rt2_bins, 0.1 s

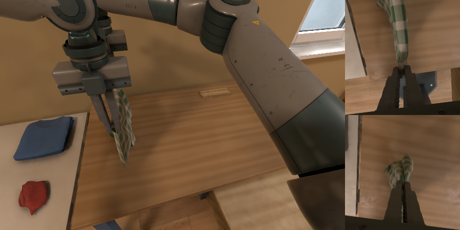R 666 52 1093, 0 0 -100, 1 -100 0, 4. L 453 54 1094, 0 0 -100, 1 -100 0, 11. Base. Head -14 41. Camera 138 -20 1385, 73 -19 -66, -25 -97 0

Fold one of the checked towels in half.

0 129 121 120 128 128 128 244 129 121 120 128 128 128 251 128 128 128 128 128
